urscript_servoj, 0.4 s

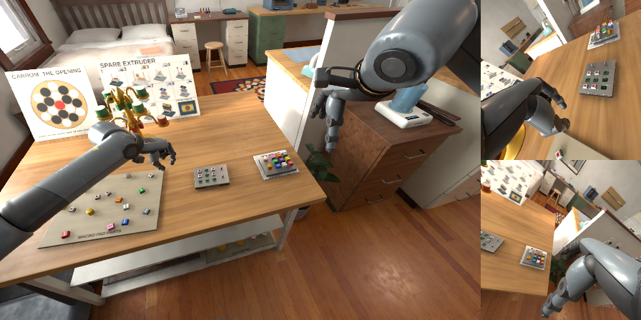R joints 58 70 -24 118 -110 97 -129, 493 -154 1142, 0 0 -100, 100 0 0, 96, tips 17 -13 122, 29 106 124, 6 107 125, -18 107 121. L joints 18 62 -22 106 64 -55 2, 593 303 887, 1 -3 -100, -88 47 -3, 9, tips 16 -29 123, 25 -64 125, 6 -44 75, -13 -40 67. Torso joints 649. Camera 130 5 1405, 69 5 -72, 7 -100 0
servoj([1.0164, 1.2233, -0.4195, 2.0638, -1.9234, 1.6971, -2.2534]) # right
rq_move(0) # right
set_thumb([0.017, -0.013, 0.122]) # right
set_index([0.029, 0.106, 0.124]) # right
set_middle([0.006, 0.107, 0.125]) # right
set_ring([-0.018, 0.107, 0.121]) # right
servoj([0.3103, 1.0904, -0.3919, 1.8580, 1.1250, -0.9634, 0.0396]) # left
rq_move(232) # left
set_thumb([0.016, -0.029, 0.123]) # left
set_index([0.025, -0.064, 0.125]) # left
set_middle([0.006, -0.044, 0.075]) # left
set_ring([-0.013, -0.040, 0.067]) # left
set_torso([0.649])

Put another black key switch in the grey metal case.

servoj([0.2002, 1.0982, -0.3367, 1.8518, 0.9090, -0.9313, 0.3296]) # left
rq_move(231) # left
set_index([0.025, -0.065, 0.125]) # left
set_middle([0.006, -0.044, 0.074]) # left
set_ring([-0.013, -0.040, 0.066]) # left
